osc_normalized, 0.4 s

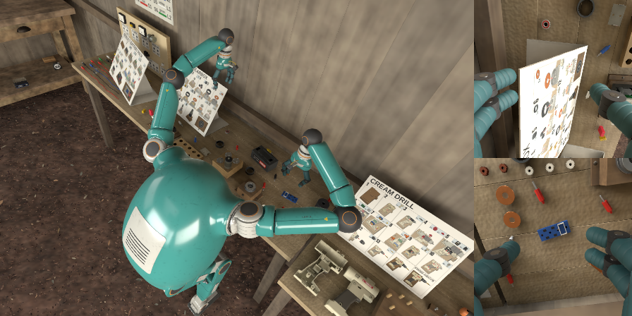R 402 -221 200, -1 2 -100, 9 100 2, 63, tips 0 -41 146, 12 39 146, -12 39 146. L 532 356 318, 1 0 -100, -100 0 -1, 70, tips 0 45 145, 12 -43 147, -12 -43 147. Base. Camera -365 -473 1075, 55 41 -73, 68 -72 11

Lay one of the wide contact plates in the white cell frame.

[0.000, 0.000, 0.000, 0.000, 0.000, 0.000, -0.01, 0.000, 0.000, 0.000, 0.000, 0.000, 0.000, 0.000, 0.000, 0.000, 0.000, 0.000, 0.000, 0.000, 0.000, 0.000, -0.12, 0.000, 0.000, 0.000, 0.000, 0.000, 0.000, 0.000, 0.000, 0.000, -0.042, 0.308, 0.000]
